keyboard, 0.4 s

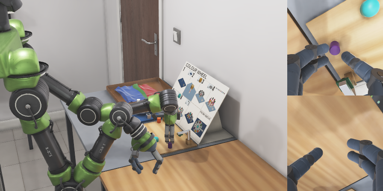R -6 830 1222, 8 100 4, -94 7 32, 40, tips 0 -29 145, 12 27 146, -12 28 147. L 102 915 1588, 0 100 0, 18 0 98, 20, tips 0 19 146, 12 -18 147, -12 -17 147. Base. Camera 972, -1 40 92, 100 2 0

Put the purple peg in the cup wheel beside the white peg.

R> x1 L> a1 f1 w2
